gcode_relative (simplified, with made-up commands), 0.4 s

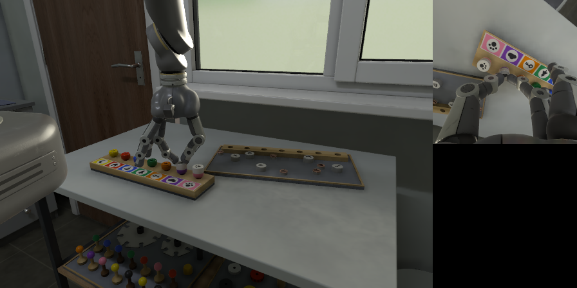R 500 -81 75, 1 0 -100, -20 98 -1, 4, tips 0 -13 175, 30 95 176, 0 14 178, -30 94 176. Base. Camera -116 -360 351, 90 27 -35, 28 -96 -2

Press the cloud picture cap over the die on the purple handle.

G91 G1 X-0.3 Y0.2 Z26.8 A0.0 B0.0 C0.0 S0.0
